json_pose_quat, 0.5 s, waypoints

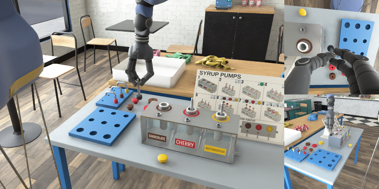R 560 -364 263, -4 7 -100, 14 99 6, 0, tips 0 -11 176, 15 14 179, -15 4 175. Base. Camera -485 -648 727, 87 23 -44, 24 -97 -2
{"arm": {"position": [0.560, -0.364, 0.263], "rotation": [0.025, -0.071, -0.997, -0.032], "gripper": 0.000, "thumb": [0.000, -0.011, 0.176], "index": [0.015, 0.014, 0.179], "middle": [-0.015, 0.004, 0.175]}, "base": [0.000, 0.000, 0.000]}

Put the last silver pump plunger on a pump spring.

{"arm": {"position": [0.553, -0.470, 0.280], "rotation": [0.026, -0.071, -0.997, -0.029], "thumb": [0.000, -0.002, 0.172], "index": [0.015, 0.001, 0.173], "middle": [-0.015, 0.002, 0.175]}}
